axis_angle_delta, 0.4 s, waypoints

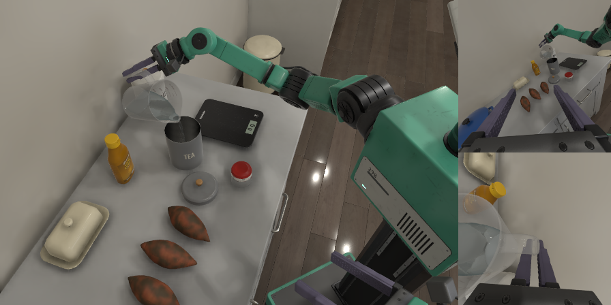R 469 -662 264, 86 -29 -41, 25 -46 85, 10. L 349 51 371, 31 -89 -33, -93 -22 -29, 80. Camera 559 168 920, -27 -56 -79, -90 43 0

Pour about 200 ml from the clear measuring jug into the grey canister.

right position: -0.3 0.5 0.5; rotation: -0.89 -0.45 -0.02 2.4; gripper: 0.0
left position: 0.0 0.1 0.0; rotation: -0.75 -0.66 0.05 0.1
